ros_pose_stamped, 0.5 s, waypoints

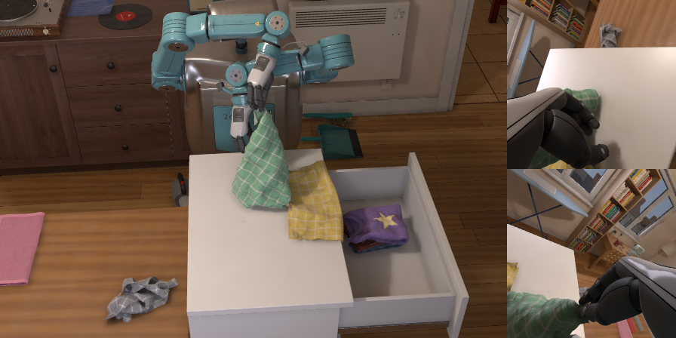R 417 40 495, 7 -5 -100, 81 -57 9, 0, tips 14 38 125, 22 51 126, 5 50 126. L 347 9 307, -16 34 -93, -91 31 27, 26, tips 15 -26 124, 21 -67 125, 5 -67 125. Base. Camera 1986 -29 1600, -76 2 -65, 5 100 -2
right_pose: {position: {x: 0.4172, y: 0.0402, z: 0.4948}, orientation: {x: 0.887, y: 0.460, z: 0.020, w: 0.039}}
right_gripper: {position: 0.0000}
right_thumb: {thumb_x: 0.0144, thumb_y: 0.0382, thumb_z: 0.1254}
right_index: {index_x: 0.0217, index_y: 0.0512, index_z: 0.1259}
right_middle: {middle_x: 0.0046, middle_y: 0.0501, middle_z: 0.1257}
left_pose: {position: {x: 0.3472, y: 0.0094, z: 0.3065}, orientation: {x: -0.555, y: 0.809, z: 0.191, w: 0.031}}
left_gripper: {position: 0.0260}
left_thumb: {thumb_x: 0.0153, thumb_y: -0.0263, thumb_z: 0.1244}
left_index: {index_x: 0.0212, index_y: -0.0671, index_z: 0.1253}
left_middle: {middle_x: 0.0046, middle_y: -0.0673, middle_z: 0.1254}
base: {forward: 0.0000, left: 0.0000, turn_left: 0.000}

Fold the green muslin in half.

right_pose: {position: {x: 0.4175, y: 0.0406, z: 0.4949}, orientation: {x: 0.884, y: 0.466, z: 0.018, w: 0.039}}
right_thumb: {thumb_x: 0.0154, thumb_y: 0.0476, thumb_z: 0.1227}
right_index: {index_x: 0.0208, index_y: 0.0451, index_z: 0.1241}
right_middle: {middle_x: 0.0047, middle_y: 0.0472, middle_z: 0.1243}
left_pose: {position: {x: 0.3546, y: 0.0099, z: 0.3029}, orientation: {x: -0.414, y: 0.874, z: 0.238, w: 0.083}}
left_gripper: {position: 0.0257}
left_thumb: {thumb_x: 0.0149, thumb_y: -0.0261, thumb_z: 0.1247}
left_index: {index_x: 0.0212, index_y: -0.0671, index_z: 0.1256}
left_middle: {middle_x: 0.0045, middle_y: -0.0680, middle_z: 0.1254}
base: {forward: -0.0007, left: -0.0001, turn_left: 0.000}
